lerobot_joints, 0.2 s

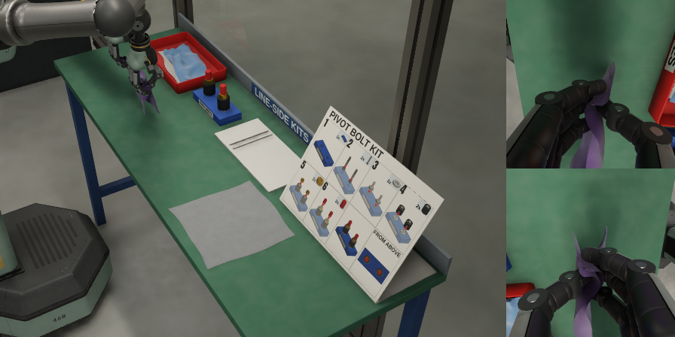R joints 111 52 -117 122 -74 5 -21, 443 -260 126, 0 1 -100, -100 2 0, 0, tips 0 -8 143, 23 0 143, 0 8 148, -23 -4 144. L joints 106 -2 -108 95 -70 14 7, 449 -78 126, 0 1 -100, 100 0 0, 0, tips 0 15 143, 23 7 143, 0 -2 147, -23 4 143. Torso joints 743. Base. Camera -161 -1882 1224, 40 65 -64, 85 -52 0
{"right_j1.pos": 111.3, "right_j2.pos": 52.2, "right_j3.pos": -117.3, "right_j4.pos": 122.5, "right_j5.pos": -74.3, "right_j6.pos": 5.5, "right_j7.pos": -20.9, "right_grip.pos": 0, "right_thumb_x.pos": 0.0, "right_thumb_y.pos": -7.8, "right_thumb_z.pos": 143.2, "right_index_x.pos": 23.0, "right_index_y.pos": -0.5, "right_index_z.pos": 143.0, "right_middle_x.pos": 0.0, "right_middle_y.pos": 8.1, "right_middle_z.pos": 148.2, "right_ring_x.pos": -23.0, "right_ring_y.pos": -4.0, "right_ring_z.pos": 143.9, "left_j1.pos": 105.6, "left_j2.pos": -2.2, "left_j3.pos": -108.0, "left_j4.pos": 95.0, "left_j5.pos": -70.4, "left_j6.pos": 13.9, "left_j7.pos": 7.0, "left_grip.pos": 0, "left_thumb_x.pos": 0.0, "left_thumb_y.pos": 14.8, "left_thumb_z.pos": 142.9, "left_index_x.pos": 23.0, "left_index_y.pos": 7.4, "left_index_z.pos": 142.7, "left_middle_x.pos": 0.0, "left_middle_y.pos": -2.5, "left_middle_z.pos": 147.1, "left_ring_x.pos": -23.0, "left_ring_y.pos": 4.1, "left_ring_z.pos": 143.5, "t1.pos": 742.5, "forward.pos": 0.0, "left.pos": 0.0, "turn_left.pos": 0.0}

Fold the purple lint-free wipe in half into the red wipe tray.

{"right_j1.pos": 111.1, "right_j2.pos": 51.3, "right_j3.pos": -117.0, "right_j4.pos": 122.2, "right_j5.pos": -74.2, "right_j6.pos": 5.5, "right_j7.pos": -20.2, "right_grip.pos": 0, "right_thumb_x.pos": 0.0, "right_thumb_y.pos": 4.2, "right_thumb_z.pos": 137.2, "right_index_x.pos": 23.0, "right_index_y.pos": 0.0, "right_index_z.pos": 143.7, "right_middle_x.pos": 0.0, "right_middle_y.pos": -6.9, "right_middle_z.pos": 142.2, "right_ring_x.pos": -23.0, "right_ring_y.pos": -6.3, "right_ring_z.pos": 142.9, "left_j1.pos": 105.6, "left_j2.pos": -1.4, "left_j3.pos": -108.1, "left_j4.pos": 95.5, "left_j5.pos": -70.4, "left_j6.pos": 13.7, "left_j7.pos": 6.8, "left_grip.pos": 0, "left_thumb_x.pos": 0.0, "left_thumb_y.pos": 6.1, "left_thumb_z.pos": 139.6, "left_index_x.pos": 23.0, "left_index_y.pos": 7.6, "left_index_z.pos": 142.4, "left_middle_x.pos": 0.0, "left_middle_y.pos": 7.1, "left_middle_z.pos": 142.8, "left_ring_x.pos": -23.0, "left_ring_y.pos": 4.9, "left_ring_z.pos": 143.1, "t1.pos": 742.6, "forward.pos": 0.0, "left.pos": 0.0, "turn_left.pos": 0.0}
